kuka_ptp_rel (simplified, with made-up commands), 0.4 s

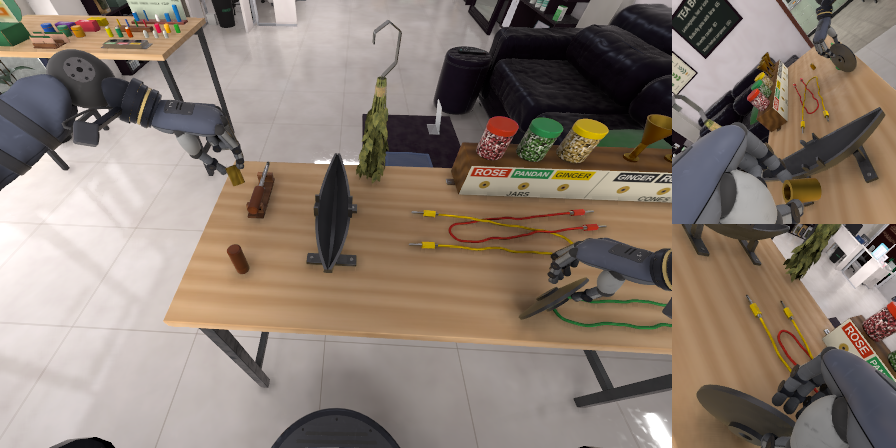R joints -25 52 37 119 80 -75 -27, 385 -423 110, 3 2 -100, 86 51 4, 26, tips 15 20 125, 21 61 125, 4 61 125, -12 59 122, -28 63 110. L joints 75 58 -63 92 122 -68 -54, 540 202 255, 8 -27 -96, -14 95 -28, 9, tips 15 -29 124, 16 -62 125, 7 -45 63, -10 -43 56, -22 -42 51. Torso joints 748. Base. Camera 127 1 589, 64 1 -77, 1 -100 0

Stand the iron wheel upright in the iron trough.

R: GRIP(17.9)
R: SET_index({index_x 0.0, index_y -6.5, index_z 0.1})
R: SET_middle({middle_x 0.0, middle_y -6.1, middle_z 0.1})
R: SET_ring({ring_x 0.0, ring_y -5.0, ring_z -0.4})
R: SET_little({little_x -0.1, little_y -7.4, little_z 0.1})
L: GRIP(0.0)
